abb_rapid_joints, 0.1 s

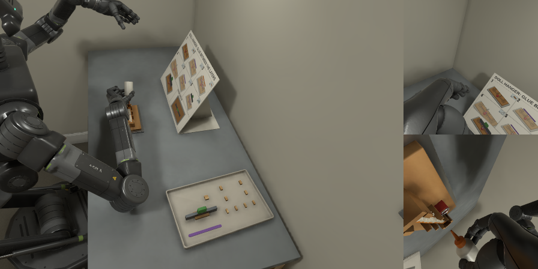R joints 53 34 -65 125 42 -33 -89, 444 76 98, 83 55 -9, -55 77 -32, 31, tips 15 23 124, 24 68 125, 6 69 125, -10 43 56, -22 41 51. L joints 80 55 -31 120 59 -90 106, 542 229 330, 46 -65 -61, -78 -63 7, 96, tips 15 12 123, 21 -106 124, 4 -106 125, -13 -107 122, -28 -104 102. Torso joints 178. Base. Camera 151 -847 818, 44 55 -71, 84 -54 9
T_ROB_R: MoveAbsJ [53.0,33.9,-64.9,125.2,42.5,-32.8,-88.8], vmax, fine, tool0;
T_ROB_R: g_MoveTo 30.8;
T_ROB_R: Set_thumb [15.3,22.8,124.0];
T_ROB_R: Set_index [24.3,68.5,125.2];
T_ROB_R: Set_middle [6.4,68.8,124.9];
T_ROB_R: Set_ring [-9.8,43.1,55.6];
T_ROB_R: Set_little [-21.8,41.4,50.7];
T_ROB_L: MoveAbsJ [80.0,55.1,-31.0,120.4,59.0,-89.5,106.2], vmax, fine, tool0;
T_ROB_L: g_MoveTo 96.0;
T_ROB_L: Set_thumb [15.0,12.0,123.1];
T_ROB_L: Set_index [21.1,-105.7,124.2];
T_ROB_L: Set_middle [4.0,-106.2,125.3];
T_ROB_L: Set_ring [-12.6,-106.9,121.5];
T_ROB_L: Set_little [-28.2,-104.4,102.2];
Set_torso [178.4];
Set_base [0.0,0.0,0.0];

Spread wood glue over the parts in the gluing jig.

T_ROB_R: MoveAbsJ [52.4,37.2,-62.1,126.6,46.2,-30.7,-85.7], vmax, fine, tool0;
T_ROB_R: g_MoveTo 16.4;
T_ROB_R: Set_thumb [16.1,31.8,122.1];
T_ROB_R: Set_index [23.2,63.0,123.6];
T_ROB_R: Set_middle [6.2,65.2,123.9];
T_ROB_R: Set_ring [-9.8,43.3,55.2];
T_ROB_R: Set_little [-21.5,41.5,50.7];
Set_base [-0.1,-0.1,0.0];
